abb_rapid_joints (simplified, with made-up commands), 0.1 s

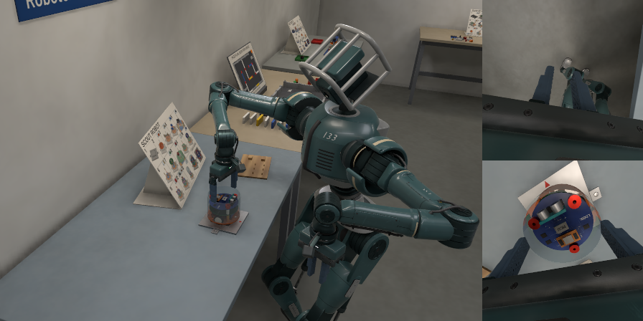R joints 101 43 -104 118 -86 81 -46, 386 -149 973, 0 0 -100, 87 49 0, 109. L joints 120 83 -113 119 -84 94 53, 356 380 1022, 0 0 -100, 30 -95 0, 27. Torso joints 414. Base. Camera 932 1062 1819, -40 -79 -48, -90 43 4
T_ROB_R: MoveAbsJ [100.6,43.4,-103.8,118.4,-86.4,80.8,-45.7], v10, fine, tool0;
T_ROB_R: g_MoveTo 108.8;
T_ROB_L: MoveAbsJ [119.7,83.3,-113.5,118.8,-84.2,93.8,52.7], v10, fine, tool0;
T_ROB_L: g_MoveTo 26.9;
Set_torso [413.6];
Set_base [0.0,0.0,0.0];

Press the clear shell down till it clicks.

T_ROB_R: MoveAbsJ [102.1,44.0,-103.5,119.1,-84.9,81.6,-45.8], v60, fine, tool0;
T_ROB_L: MoveAbsJ [119.9,83.5,-113.3,118.9,-84.0,94.1,52.7], v20, fine, tool0;
Set_base [-0.1,0.0,0.0];
